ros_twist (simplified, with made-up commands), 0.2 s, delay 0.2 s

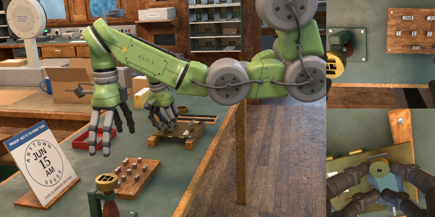R 496 -145 63, -5 -22 -97, 98 -22 0, 22, tips 19 -20 147, 18 18 147, -18 8 143, -18 -8 143. L 483 285 185, 0 0 -100, 0 -100 0, 126, tips 18 74 147, 18 -74 147, -18 -74 147, -18 74 147. Base. Camera 54 1064 535, 33 -89 -30, -94 -33 -7

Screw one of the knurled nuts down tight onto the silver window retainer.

right_twist: {linear: {x: 0.034, y: 0.019, z: -0.002}, angular: {x: 0.03, y: -0.02, z: 2.20}}
right_gripper: {position: 0.030}
right_thumb: {thumb_x: 0.000, thumb_y: 0.006, thumb_z: 0.000}
right_index: {index_x: 0.000, index_y: -0.005, index_z: 0.000}
right_middle: {middle_x: 0.000, middle_y: 0.027, middle_z: 0.011}
right_ring: {ring_x: 0.000, ring_y: -0.022, ring_z: 0.012}
left_twist: {linear: {x: 0.000, y: 0.000, z: 0.000}, angular: {x: 0.00, y: 0.00, z: 0.00}}
left_gripper: {position: 0.126}
left_thumb: {thumb_x: 0.000, thumb_y: 0.000, thumb_z: 0.000}
left_index: {index_x: 0.000, index_y: 0.000, index_z: 0.000}
left_middle: {middle_x: 0.000, middle_y: 0.000, middle_z: 0.000}
left_ring: {ring_x: 0.000, ring_y: 0.000, ring_z: 0.000}
cmd_vel: {linear: {x: 0.000, y: 0.000}, angular: {z: 0.00}}
